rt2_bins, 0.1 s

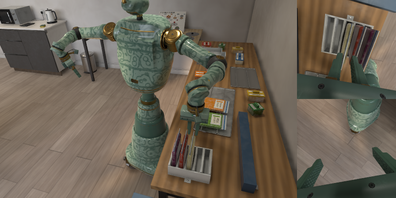R 294 -397 1094, -31 14 -94, 42 91 0, 110. L 442 544 1087, 1 0 -100, 27 -96 1, 20. Base. Camera 1075 771 1702, -68 -48 -55, -55 83 -6

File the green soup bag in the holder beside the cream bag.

0 128 128 128 128 128 128 0 128 128 128 128 128 128 209 130 127 130
